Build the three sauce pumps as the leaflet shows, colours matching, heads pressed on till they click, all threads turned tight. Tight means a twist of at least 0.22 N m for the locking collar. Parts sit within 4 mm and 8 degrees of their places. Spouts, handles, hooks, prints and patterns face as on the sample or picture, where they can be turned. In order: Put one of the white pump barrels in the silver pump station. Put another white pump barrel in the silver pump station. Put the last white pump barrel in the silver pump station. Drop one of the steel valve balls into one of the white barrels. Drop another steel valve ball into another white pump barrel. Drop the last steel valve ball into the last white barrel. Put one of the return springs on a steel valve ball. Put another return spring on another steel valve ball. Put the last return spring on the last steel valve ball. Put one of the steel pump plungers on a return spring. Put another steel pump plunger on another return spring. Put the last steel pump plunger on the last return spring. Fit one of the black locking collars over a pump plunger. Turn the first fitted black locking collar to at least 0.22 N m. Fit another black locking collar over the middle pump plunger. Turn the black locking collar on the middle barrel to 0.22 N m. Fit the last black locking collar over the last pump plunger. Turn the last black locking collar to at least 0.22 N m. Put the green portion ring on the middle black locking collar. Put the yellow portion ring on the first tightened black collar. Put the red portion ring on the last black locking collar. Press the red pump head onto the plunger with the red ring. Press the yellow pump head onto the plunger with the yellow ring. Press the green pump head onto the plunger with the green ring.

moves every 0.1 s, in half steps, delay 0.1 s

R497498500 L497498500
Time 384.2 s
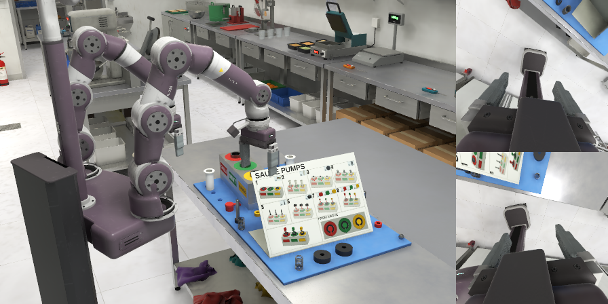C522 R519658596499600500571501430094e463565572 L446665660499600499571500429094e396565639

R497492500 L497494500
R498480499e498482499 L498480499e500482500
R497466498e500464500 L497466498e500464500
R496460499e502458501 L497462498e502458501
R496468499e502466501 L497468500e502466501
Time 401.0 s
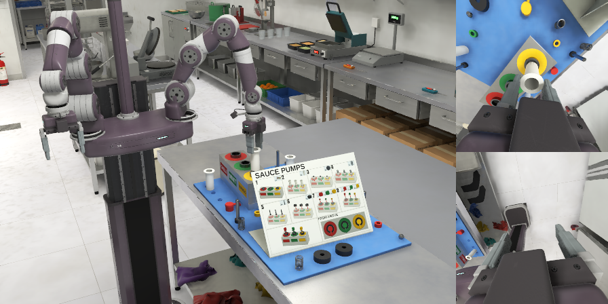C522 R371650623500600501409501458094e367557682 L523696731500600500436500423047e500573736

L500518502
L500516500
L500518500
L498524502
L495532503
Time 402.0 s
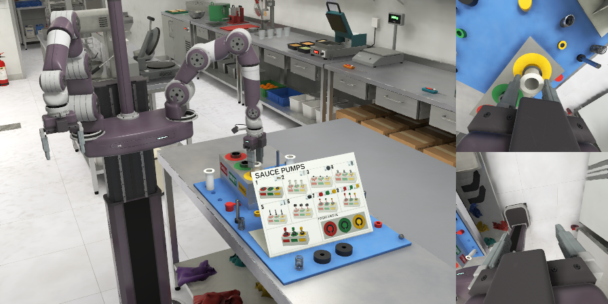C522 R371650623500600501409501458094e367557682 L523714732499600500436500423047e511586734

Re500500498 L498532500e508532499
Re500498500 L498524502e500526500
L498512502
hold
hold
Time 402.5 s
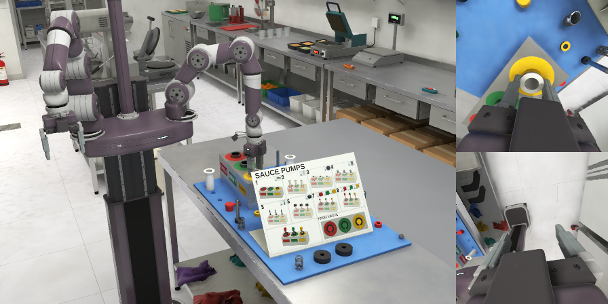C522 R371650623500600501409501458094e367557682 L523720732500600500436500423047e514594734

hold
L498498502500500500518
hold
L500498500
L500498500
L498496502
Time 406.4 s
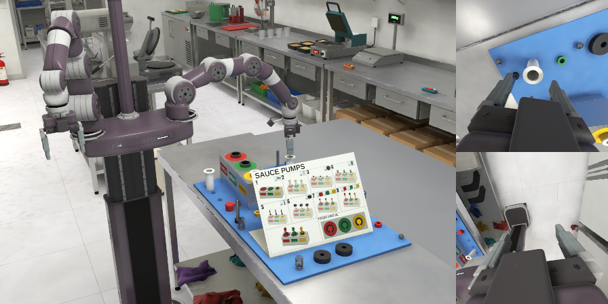C522 R371650623500600501409501458094e367557682 L567725796500600500492500400079e522619776

L498532498
L498528498
L498520500
hold
hold
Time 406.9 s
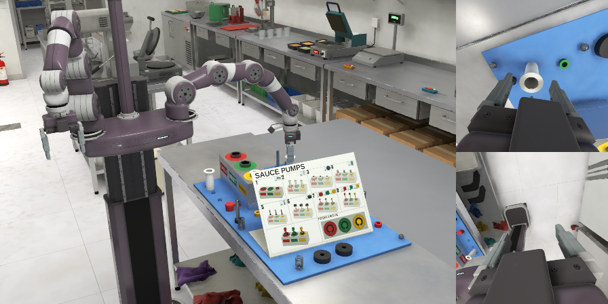C522 R371650623500600501409501458094e367557682 L568733795500600500492500400079e523626776

L498498500500500500464
hold
hold
hold
hold
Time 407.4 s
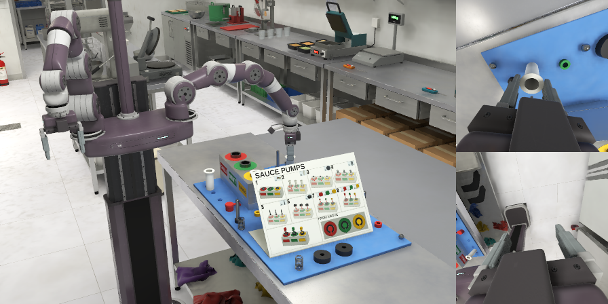C522 R371650623500600501409501458094e367557682 L568733796500600500492500400048e523626776

L498498500500500500494
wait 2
L496480497
L492462497
L479442489
L461430478
L444426470
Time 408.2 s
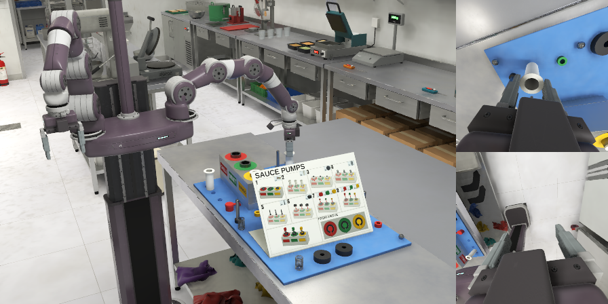C522 R371650623500600501409500458094e367557682 L566726795500600500492500400048e522618775

L433428464
L429432461
L427436457500500502500
L428438453
L429440449
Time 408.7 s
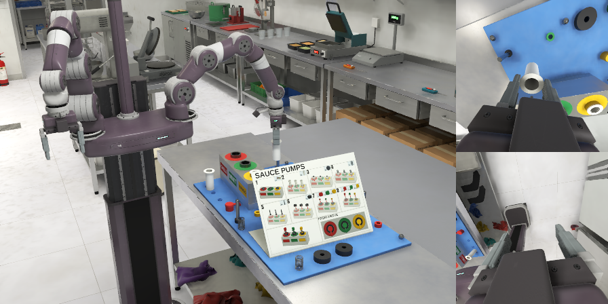C522 R371650623500600501409500458094e367557682 L549708785501600501492501400048e512593769

L429442445
L430446441
L426458439
L424472436
L426496441
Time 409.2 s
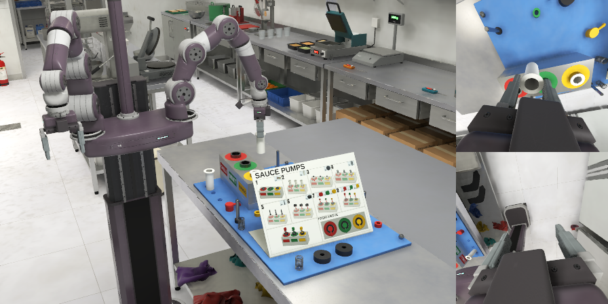C522 R371650623500600501409500458094e367557682 L530694770501600501492501400048e498575759

L433514448
L449518462
L465514475
L484506487
L494500497
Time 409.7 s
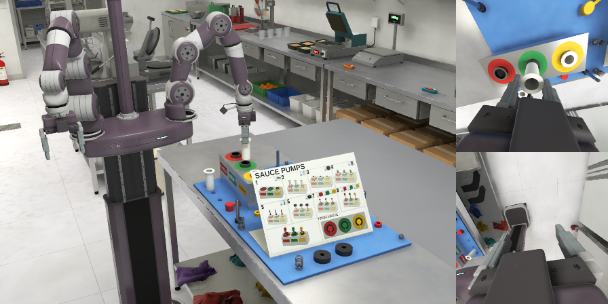C522 R371650623500600501409501458094e367557682 L515696758500600501492501400048e493572753

hold
hold
hold
hold
L500508502
L499518504
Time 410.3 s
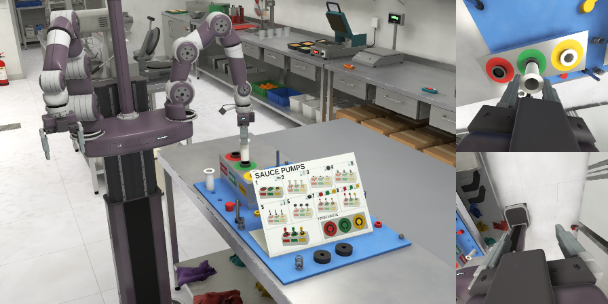C522 R371650623500600501409501458094e367557682 L514696758500600501492501400048e493572753

L499520504
L500516502
L498518502
L498524500
L498532500
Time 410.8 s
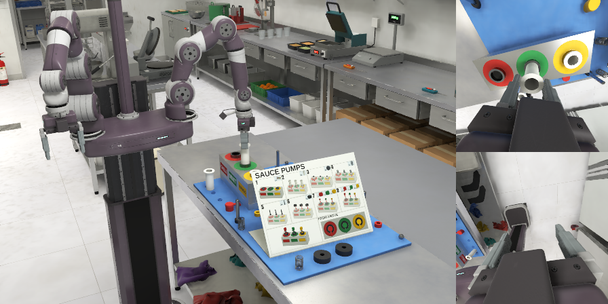C522 R371650623500600501409501458094e367557682 L514702759500600501492501400048e497577754

L498538500
L498542500
L498542500
L498540500
L498538500
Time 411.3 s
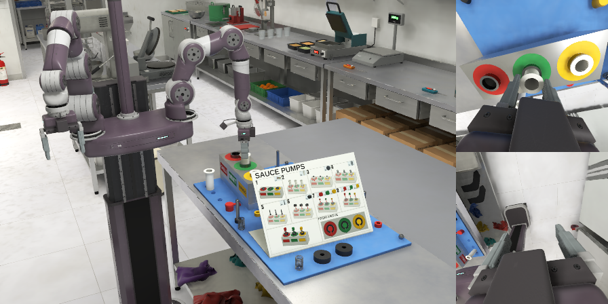C522 R371650623500600501409501458094e367557682 L514714759500600500492500400048e503586756

L498532500
L498524500
L498512502
hold
hold
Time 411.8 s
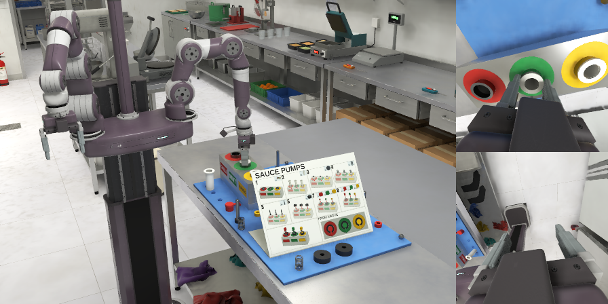C522 R371650623500600501409501458094e367557682 L514720759500600501492501400048e503594756

L498498500
hold
hold
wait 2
L498498500500500500517
L500496500
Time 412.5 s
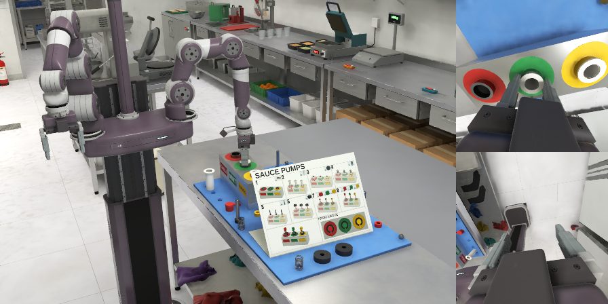C522 R371650623500600501409501458094e367557682 L514720759500600501492501400048e503594756

L498480500
Re500502500 L497466495498500500514e512464502
L486462474
L476470454
L481482449
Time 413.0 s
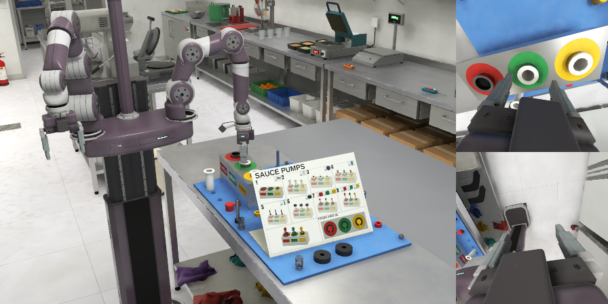C522 R371649623500600501409501458094e367557682 L513714755500600500492500400079e504588754

L488494458
L493500477
L497502493
hold
hold
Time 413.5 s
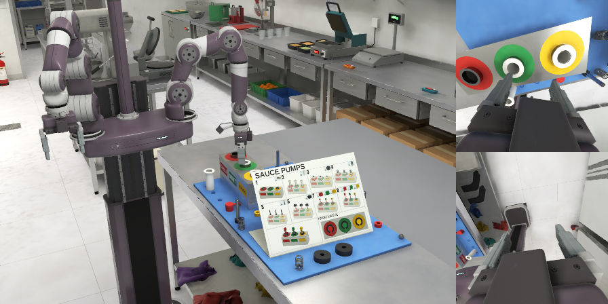C522 R371650622500600501409501458094e367557682 L511713747500600500492500400079e502586747

hold
hold
hold
hold
L498498502
hold
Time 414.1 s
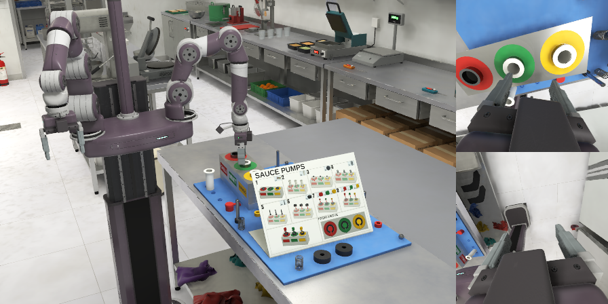C522 R371650623500600501409501458094e367557682 L510713748500600500492500400079e503586748

hold
hold
B497500499
B488500498
B474500497
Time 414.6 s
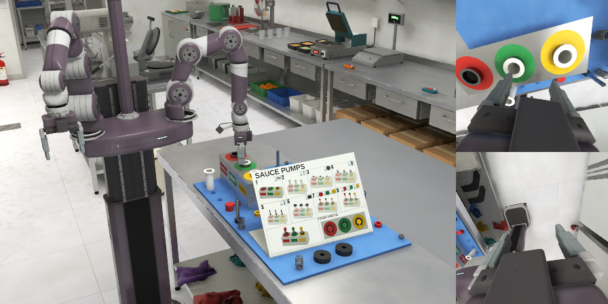C522 R370650623500600501409501458094e367557683 L510713748500600500492500400079e503586748

B461499496
B451498495
B444498494
B441498494
B440498494
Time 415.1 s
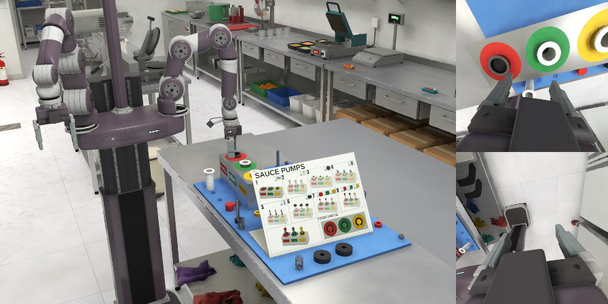C522 R357649647500600501408501460094e356557704 L499712769500600500490500401079e493586767

B443498494
B448498495
B457499496
B468499497
B480499498
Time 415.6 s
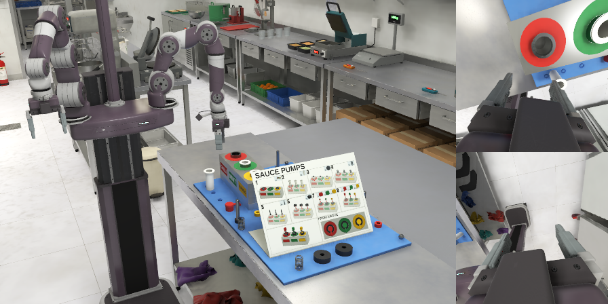C522 R342649673501600501408501461094e343557730 L487712792500600500488500401079e481586790

hold
hold
hold
hold
hold
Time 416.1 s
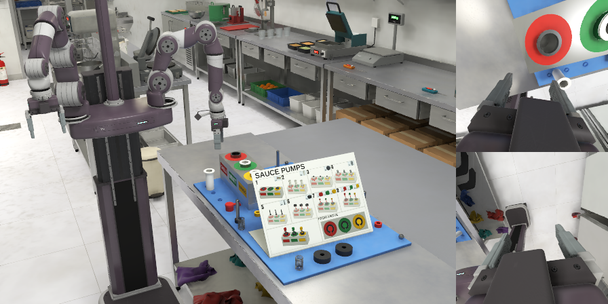C522 R342650674500600501408501462094e340557734 L487713793500600500487500401079e478586794

L495498508
hold
hold
hold
hold
